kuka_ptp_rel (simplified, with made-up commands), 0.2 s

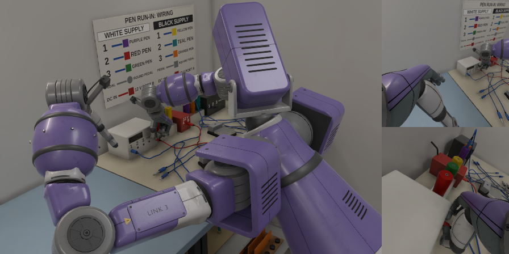R joints 139 20 -118 60 88 -86 129, 682 -196 835, 13 21 -97, 3 -98 -21, 6, tips 15 33 106, 18 64 108, 6 44 64, -11 42 57. L joints 121 77 -45 114 108 -81 44, 451 232 1077, -9 -49 -87, -99 17 0, 96, tips 15 12 123, 21 -106 124, 4 -106 125, -13 -107 122. Torso joints 275. Base. Camera -259 741 1456, 58 -71 -40, -79 -62 -5

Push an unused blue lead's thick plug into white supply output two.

R: PTP_REL {A1 3.24, A2 3.56, A3 0.52, A4 7.18, A5 -0.79, A6 -0.93, A7 -0.78}
R: GRIP(12.9)
R: SET_thumb({thumb_x 1.0, thumb_y -1.1, thumb_z -0.3})
R: SET_middle({middle_x 0.0, middle_y 0.4, middle_z 3.8})
R: SET_ring({ring_x 1.0, ring_y -2.1, ring_z 3.8})
L: PTP_REL {A1 0.05, A2 -0.01, A3 0.02, A4 0.08, A5 -0.01, A6 -0.02, A7 0.10}
